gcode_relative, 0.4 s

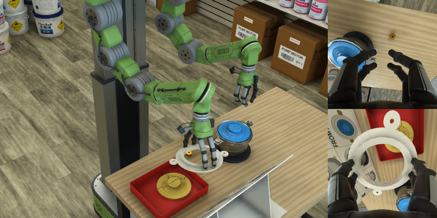R 591 -140 1032, 14 -9 -99, -96 23 -16, 126, tips 18 -71 147, 18 72 146, -18 73 146, -18 -72 147. L 458 270 1016, 10 -1 -99, -11 99 -2, 26, tips 18 21 147, 18 -21 147, -18 -21 147, -18 21 147. Base. Camera 1319 -942 2049, -60 52 -60, 64 77 2

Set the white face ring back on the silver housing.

T1 G91 G1 X-11.7 Y106.2 Z-5.1 A0.9 B3.6 C9.5 S112.6
T2 G91 G1 X-17.2 Y29.3 Z-4.3 A-0.6 B4.6 C43.0 S26.1
